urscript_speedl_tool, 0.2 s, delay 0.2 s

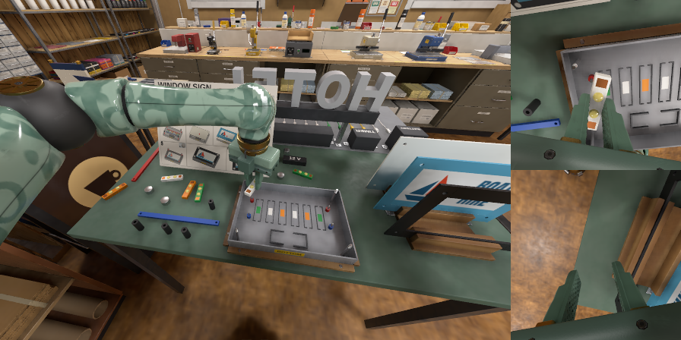R 500 304 94, 0 100 0, -36 0 93, 40. L -5 346 308, 0 100 1, 87 1 -49, 17. Base. Head 0 44. Camera 447, 0 70 72, 100 0 0

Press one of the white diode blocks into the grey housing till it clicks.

speedl(in_tool([0.000, 0.000, 0.000, 0.00, 0.00, 0.00]), a=5) # right
rq_move(163) # right
speedl(in_tool([-0.022, 0.064, 0.141, 0.00, 0.01, -0.26]), a=5) # left
rq_move(255) # left
set_base([0.000, 0.000, 0.00])
set_head([0.00, 0.00])
